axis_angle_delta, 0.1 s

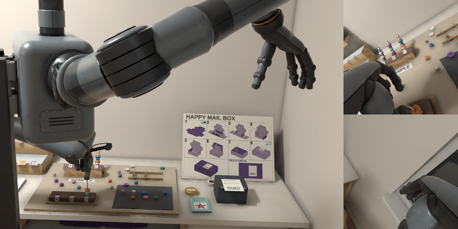R 497 -346 607, 0 0 -100, 100 0 0, 96, tips 17 -13 122, 29 106 123, 6 107 125, -18 107 121. L 201 324 113, 1 -1 -100, -12 -99 1, 14, tips 17 -25 107, 26 -67 109, 6 -44 74, -13 -40 66. Base. Camera -92 -1062 782, 40 87 -28, 91 -40 5

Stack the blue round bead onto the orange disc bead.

right position: 0.1 0.0 0.0; thumb: 0.0 0.0 0.0
left position: 2.6 2.3 1.5; rotation: 0.35 0.32 -0.88 4.5; gripper: 1.4; thumb: 0.0 0.0 0.0; index: 0.0 0.0 0.0; middle: 0.0 0.0 0.0; ring: 0.0 0.0 0.1
base: 0.0 0.0 0.0
